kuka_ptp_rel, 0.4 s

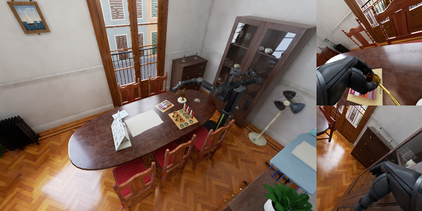R joints 58 134 -67 90 -43 61 133, 215 -645 342, 0 0 -100, 100 0 0, 81, tips 13 -10 103, 18 89 104, 3 90 105, -11 90 102, -24 88 86. L joints 102 8 112 61 -95 -45 -27, 595 567 213, -1 -7 -100, -71 -70 6, 18, tips 13 -23 104, 20 -53 106, 5 -54 105, -8 -36 47, -18 -35 43. Torso joints 704. Base. Camera -795 1778 1497, 63 -41 -66, -52 -85 3

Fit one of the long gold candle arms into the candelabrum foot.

R: PTP_REL {A1 0.04, A2 -0.05, A3 -0.06, A4 -0.11, A5 0.02, A6 0.04, A7 -0.08}
L: PTP_REL {A1 -1.07, A2 -0.28, A3 0.17, A4 -0.32, A5 0.69, A6 0.60, A7 -0.17}
L: GRIP(2.7)
